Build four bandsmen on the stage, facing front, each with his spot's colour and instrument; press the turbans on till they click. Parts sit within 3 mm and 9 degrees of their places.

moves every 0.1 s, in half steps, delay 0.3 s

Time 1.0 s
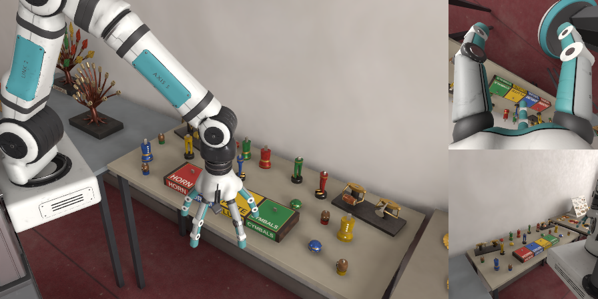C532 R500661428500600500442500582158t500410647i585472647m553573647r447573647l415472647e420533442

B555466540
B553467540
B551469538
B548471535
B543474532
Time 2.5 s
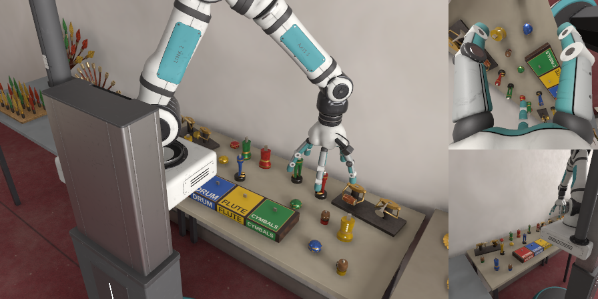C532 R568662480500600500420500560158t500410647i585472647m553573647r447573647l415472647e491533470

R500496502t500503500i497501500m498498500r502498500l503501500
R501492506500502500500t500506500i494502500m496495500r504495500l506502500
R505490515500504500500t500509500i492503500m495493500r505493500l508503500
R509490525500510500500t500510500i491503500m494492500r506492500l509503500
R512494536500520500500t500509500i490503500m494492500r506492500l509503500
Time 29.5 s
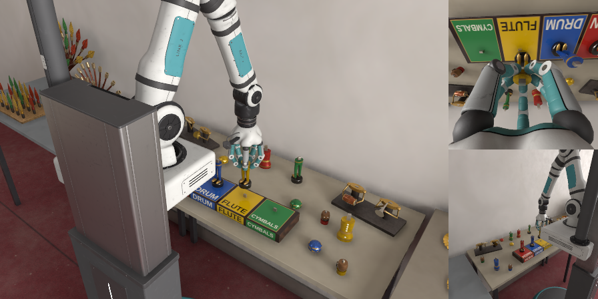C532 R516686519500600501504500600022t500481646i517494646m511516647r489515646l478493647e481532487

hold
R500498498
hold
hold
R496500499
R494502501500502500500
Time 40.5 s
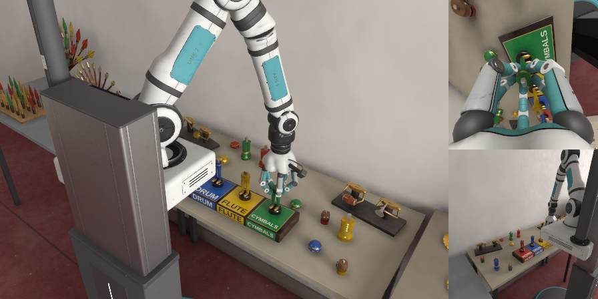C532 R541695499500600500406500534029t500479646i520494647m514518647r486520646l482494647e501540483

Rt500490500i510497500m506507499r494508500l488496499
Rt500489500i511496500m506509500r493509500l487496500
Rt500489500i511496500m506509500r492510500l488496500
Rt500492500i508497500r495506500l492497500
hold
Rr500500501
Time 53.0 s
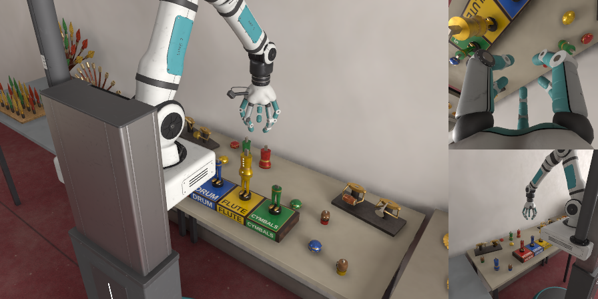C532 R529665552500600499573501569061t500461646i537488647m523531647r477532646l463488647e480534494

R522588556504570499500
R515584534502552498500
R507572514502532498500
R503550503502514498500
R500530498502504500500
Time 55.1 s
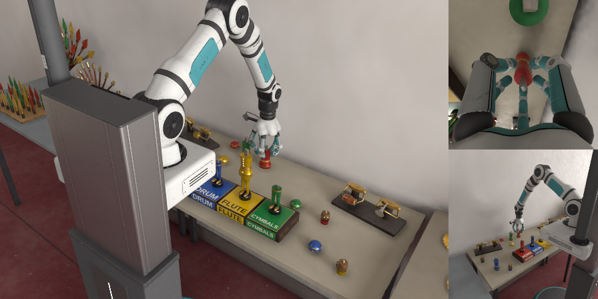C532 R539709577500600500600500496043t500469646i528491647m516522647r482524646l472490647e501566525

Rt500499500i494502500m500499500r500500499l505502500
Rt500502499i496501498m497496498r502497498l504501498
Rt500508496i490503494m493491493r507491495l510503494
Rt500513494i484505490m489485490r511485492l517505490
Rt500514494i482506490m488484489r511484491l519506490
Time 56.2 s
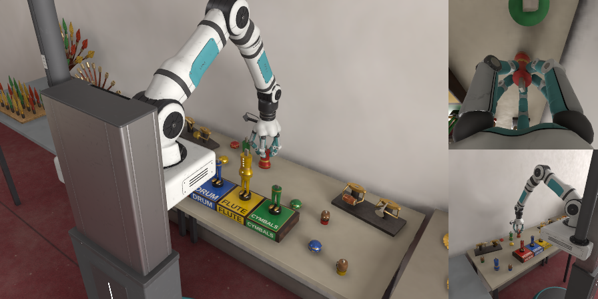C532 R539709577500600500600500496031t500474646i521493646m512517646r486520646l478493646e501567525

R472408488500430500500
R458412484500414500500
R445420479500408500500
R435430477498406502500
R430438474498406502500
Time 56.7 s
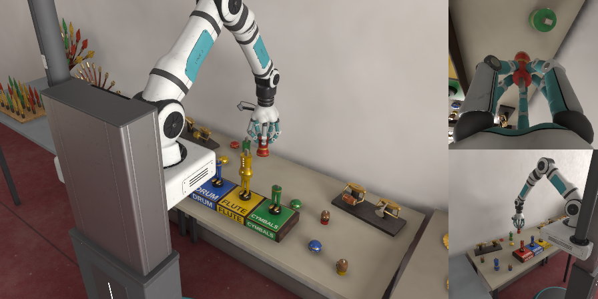C532 R535692575501600500595499531031t500474646i521493646m512517646r486520646l478493646e494554518

R424446473500406502500
R418454471500406502500
R415462468500406500500
R413470468500406500500
R411474467498408502500
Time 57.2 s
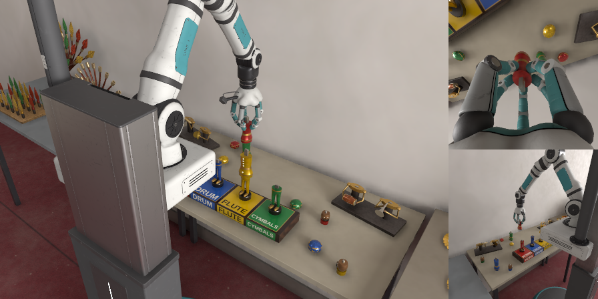C532 R517674569500600500535499594031t500474646i521493646m512517646r486520646l478493646e480539506

R409480467498408502500
R409486467500406502500
R407490467500406502500i483504491m488486490r510486492
R409496467500412502500
R422510472500438500500
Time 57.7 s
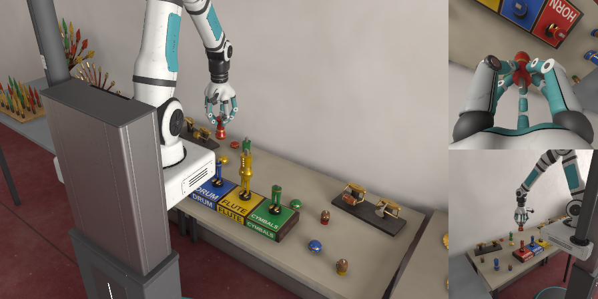C532 R492666561500600500449500586031t500474646i521493646m512517646r486520646l478493646e467531494

R441524478500464500500
R468528487500484502500
R491524494
R500512498
hold
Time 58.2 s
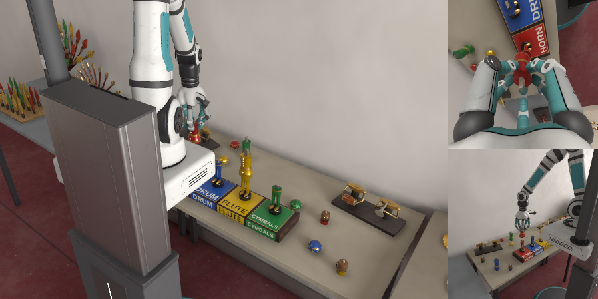C532 R470668553501600500406501534031t500474646i520493646m512517646r486520646l478493646e460528487

hold
R501502496502502500500
R501504496
R501508496
R500510498
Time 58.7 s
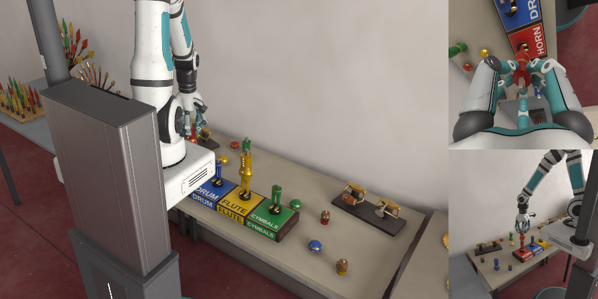C532 R468671553500600500406500533031t500474646i520493646m512517646r486520646l478493646e460529490

R500512498
R500510498
R500510498i483503491r509485492l518506490
R500510498
R500508498
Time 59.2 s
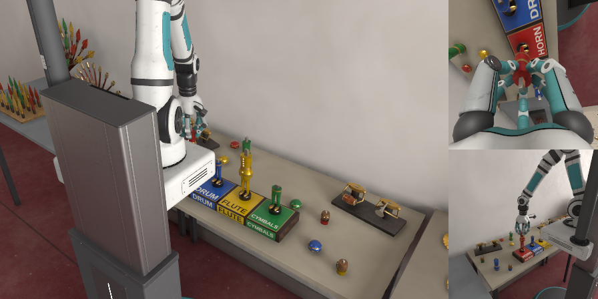C532 R468674553500600500406500534031t500474646i520493646m512517646r486520646l478493646e460530492

R500504498
R501502496
hold
hold
Rt500510495i487502493m490489493r507489494l514505493
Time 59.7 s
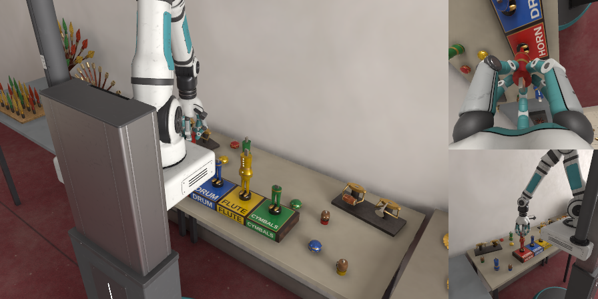C532 R468677553500600500406500534031t500474646i520493646m512517646r486520646l478493646e460531494

Rt500503498i495501498m497496498r503496498l505502498
Rt500499500i501500500m501500500r500501500l499500500
Rm500501500
Rt500499500m500501500r499500500
Ri501499500r499500500l499500500
Rt500497500i503499500m502502500r498502500l498499500
Rt500493500i509497499m506507499r496506499l492497499
Rt500490500i512496500m508511500r494508500l490496500
Rt500491500i512496500m508511500r494508500l489497500
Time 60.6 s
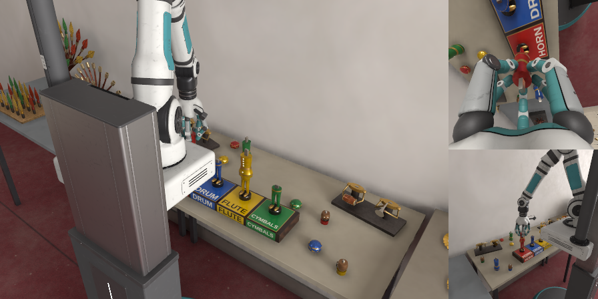C532 R468677553500600500406500534036t500472646i522493647m513519647r484521647l476492647e460531495

Rt500495500
Rt500499500
R500496498
R500486498
R500472498
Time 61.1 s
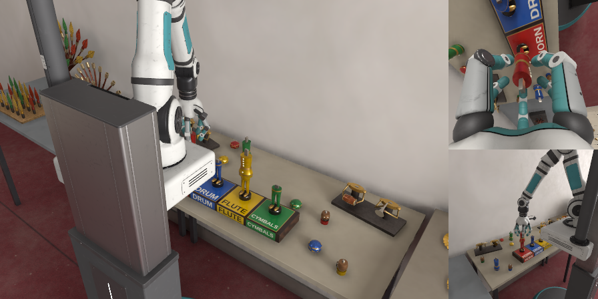C532 R468677553500600500406500534060t500461646i536489646m522530647r478530646l464489647e460531495

R496448501
R486430507500502498500
R464424525
R444426541
R431446550
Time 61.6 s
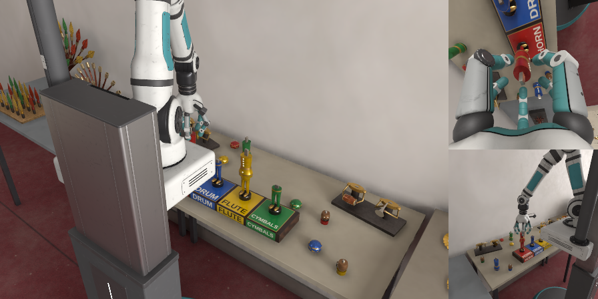C532 R468671553500600500406500534062t500461646i537488646m523532647r477531646l463488647e459529489

R424474553500500502500
R419508558500502502500
R419534559
R421552558
R424566555
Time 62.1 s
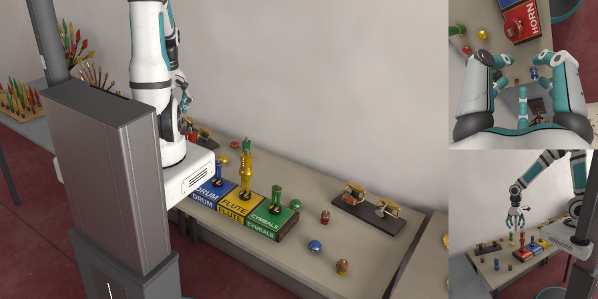C532 R452655564501600501406501535062t500461646i537488646m523532647r477531646l463488647e455528485

R431576550502502502500
R439584544
R446590537
R456592531
R471582520
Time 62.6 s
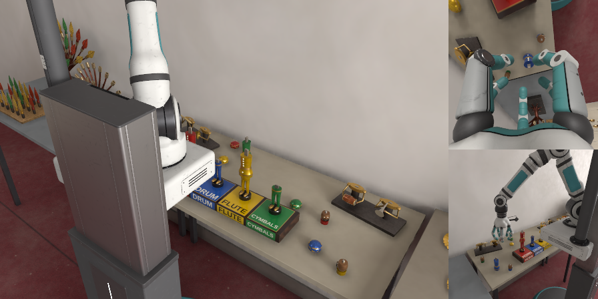C532 R430670580501600500407501536062t500461646i537488646m523532647r477531646l463488647e446537508

R483568511502502500500
R493548503
R500530500
R503512497
R501502496
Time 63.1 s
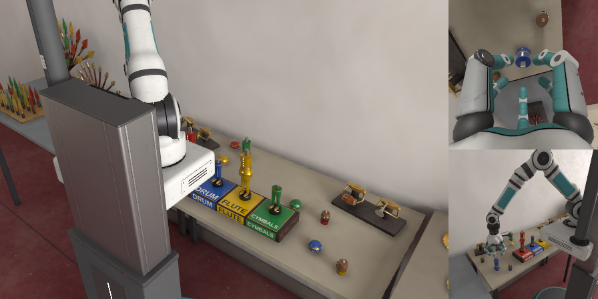C532 R419693588501600500407501537062t500461646i537488646m523532647r477531646l463488647e438552526

hold
hold
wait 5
R500510498500494502500t500503500i497501500m498497500r502498500l503501500
R502524498500488502500t500505500i496501500m497496500r503497500l505501500
R502534498500486500500i496501500m497496500
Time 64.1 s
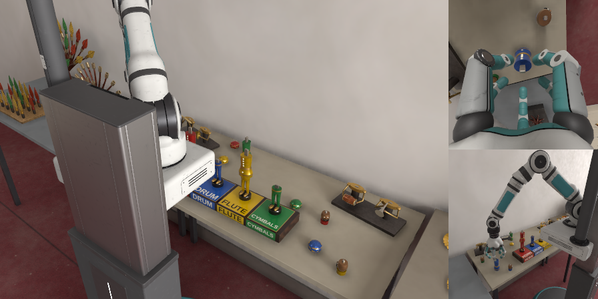C532 R419698588501600500407500537062t500461646i537488646m523532647r477531646l463488647e437554528

R502536498500486500500t500504500i496501500m497496500r502497500l505501500
R500532498500490500500t500504500i496501500m497496500r502497500l505501500
R501526496500494500500t500504500i496501500m497496500r502497500l505502500
R501516496t500504500i496501500m497496500r502497500l505502500
R500508498t500504500i496501500m497496500r502497500l505502500
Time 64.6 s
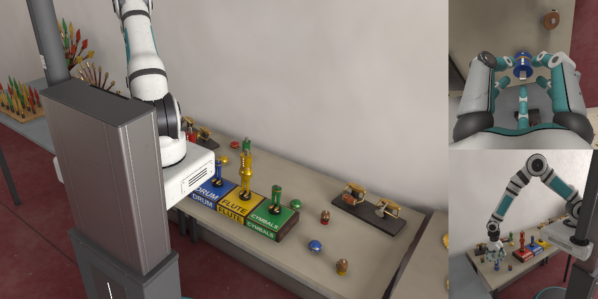C532 R419705589500600500404500527052t500466646i533489646m520527647r480528646l468489647e436559532

R500502498t500504500i496501500m497496500r502497500l505502500
R500500498t500504500i496502500m497496500r502497500l505502500
Rt500504500i496502500m499499500r502497500l501500500
Rt500504500i496502500r502497500l500500499
Rt500504500i496501500r502496500
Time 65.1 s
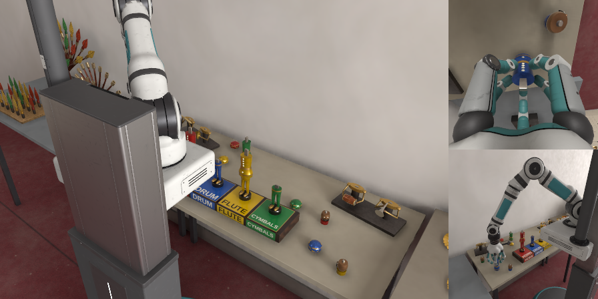C532 R419709588500600500403500525040t500473646i527491646m516522647r483524646l474492647e436562534

Rt500499500i496501500r502496500
Ri498500500r503496500
Rt500504499i497501499m497495498r502498499l504501499
Rt500510497i490503495m493489495r506492495l511504496
R500496498t500514494i483506491m489485491r510487491l517506492
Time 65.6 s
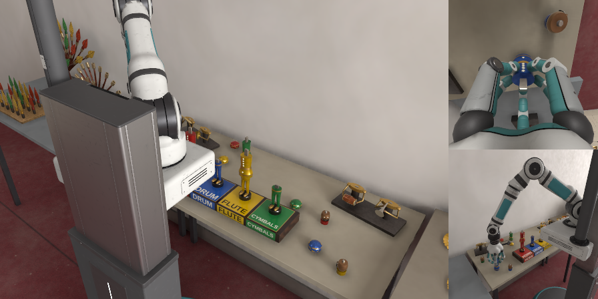C532 R419709588500600500403500525034t500476647i522493647m516522647r485520647l474492647e436562534

R502486498t500513493i482506490m488484490r511486490l518506491
R508470502l518505491
R525450508502508500500r510486491
R543432510500516500500i484506491
R563420502500528500500
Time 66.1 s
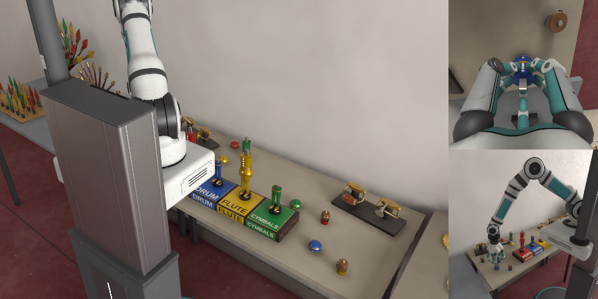C532 R419708589500600499403500525030t500478646i521493646m515520647r487518646l476493646e436561533

R580418491500538500500
R589424479500542500500
R591428471500544500500
R594434466500544500500
R595442460498544500500
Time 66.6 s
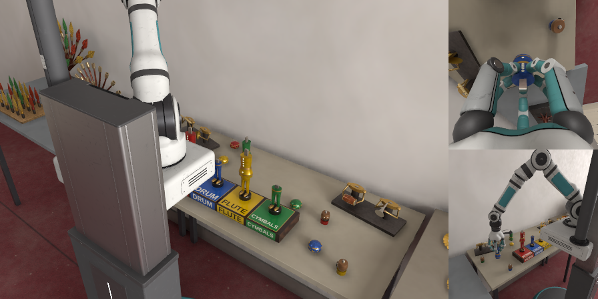C532 R433690590500600500410500544030t500478646i521493646m515520647r487518646l476493646e445550525

R597448454498544498500
R597454450498544498500
R599462445500544500500
R598470440500544500500
R591482434498542498500
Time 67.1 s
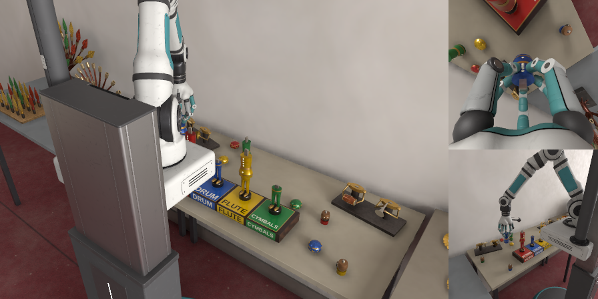C532 R459674580499600500437499577030t500478646i521493646m515520647r487518646l476493646e458537509

R578492427498540498500i484507491m487485490l518504491
R559498411500540500500
R542502395500540500500
R528504394498534498500
R517504406498526498500
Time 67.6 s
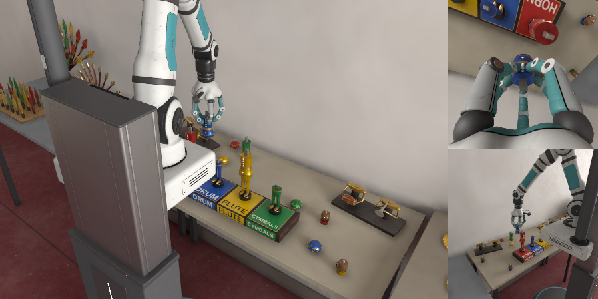C532 R485667564499600500473500596030t500478646i521493646m514520647r487518646l476493646e465531495

R511506427498516500500
R506506448
R502510474
R500514490
Ri484506491r510487492l518506491
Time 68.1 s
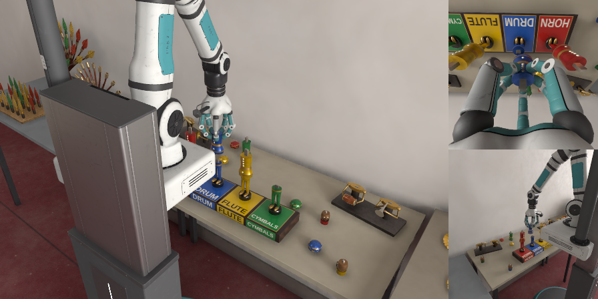C532 R492668538499600501501499600030t500478646i521494646m514520647r486518646l476492646e464527480

hold
hold
R500502498500502500500
R500506500
R500508500500502500500
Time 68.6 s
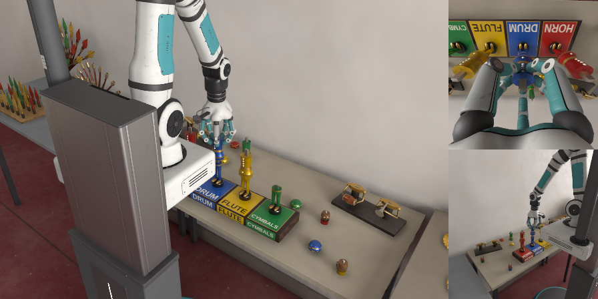C532 R492671535500600500501500600030t500478646i521494646m514520647r486518646l476493646e464527480

R502510498
R502512498
R500512498
R500512498
R500510498
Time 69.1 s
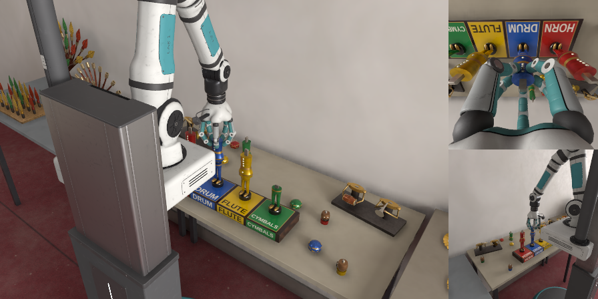C532 R492673535500600500503500600030t500478646i521494646m514520647r486518646l476493646e465528482

R501508496
R501504496
R500502498
hold
hold
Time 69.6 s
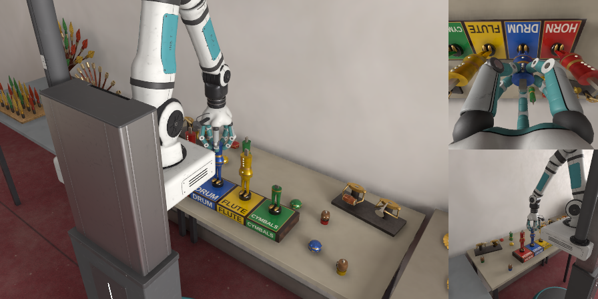C532 R492677535500600500503500600030t500478646i521494646m514520647r486518646l476493646e467529486

Rt500509496i488505494m491488493r508490494l514505493
Rt500503499i496502498m497496498r503497498l505502498
Rt500499500i501500500m500501500r499500500l499500500
hold
Rt500499500m500501500r499500500
Ri501500500r500501500l499500500
Rt500497500i503499500m502502500r499503500l498499500
Rt500492500i508497500m504505500r496506500l494497500
Rt500489500i510496500m506507500r495508500l491496500
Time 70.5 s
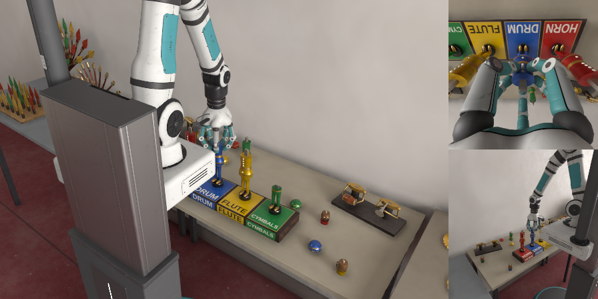C532 R492677535500600500503500600034t500476647i522493646m515522647r485520646l474492647e467529486

Rt500488500i511496500m507508500r494509500l489496500
Ri508497500m505505500l493498500
Rr497504500l497499500
hold
Rl501500500
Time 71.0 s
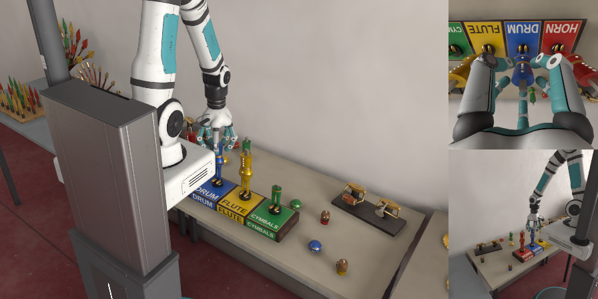C532 R492677535500600500503500600053t500465647i532490646m520529647r480527646l465489647e467529486

R500496498
R500486498
R500470498
R503448503
R509432514
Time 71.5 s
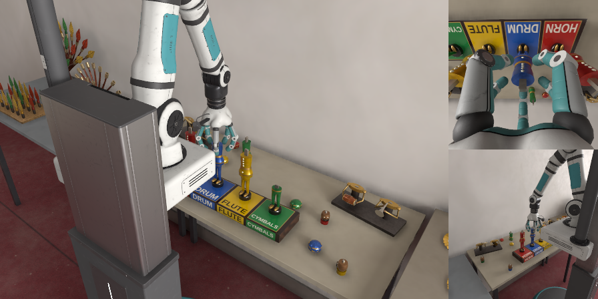C532 R492676535500600500503500600062t500461647i537488646m523531647r477531647l463488647e467529486

R522424540
R534426565
R543448582
R548476589500502500500
R549508593
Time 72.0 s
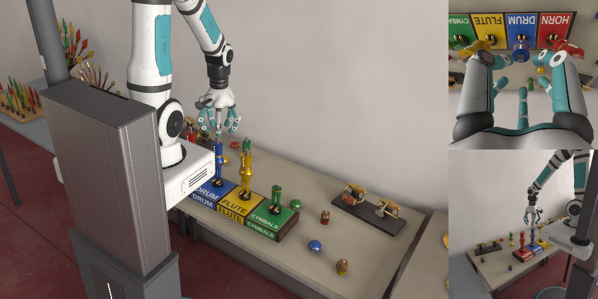C532 R495660542500600500503500600062t500461647i537488646m523531647r477531647l463488647e462527476

R548534595
R547552591
R546564586
R541574579502502498500
R537582570
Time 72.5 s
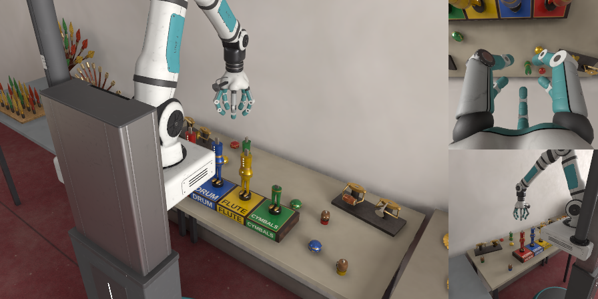C532 R508660568499600499504501600062t500461647i537488646m523531647r477531647l463488647e471532494

R531590560
R527592551
R519584535
R510570519502502500500
R505548505
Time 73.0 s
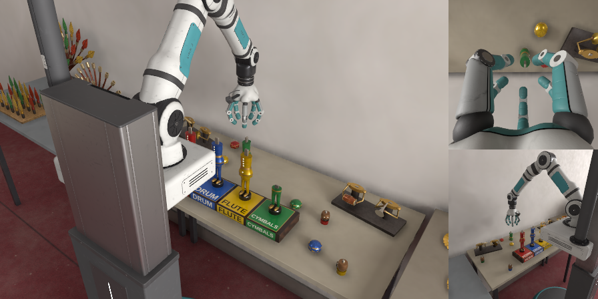C532 R518682588500600499505501600062t500461647i537488646m523531647r477531647l463488647e484549519

R502530498
hold
R500502498
hold
hold
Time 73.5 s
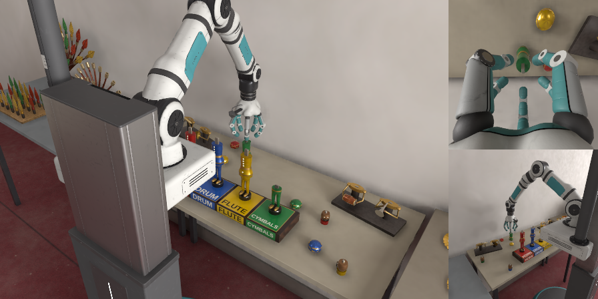C532 R521697593499600499506501600062t500461647i537488646m523531647r477531647l463488647e489561529

R499512496500514498500t500502500i499500500m498498500r501499500l502501500
R499526496500526498500t500505500i496501500m496495500r503496500l505502500
R499534496500530500500t500505500
R501536496500528500500t500505500i496502500m496495500r503496500l505502500
R501534496502522500500t500505500i496502500m496495500r503496500l505502500
R500526498502514500500t500505500i496502500m496495500r503496500l505501500
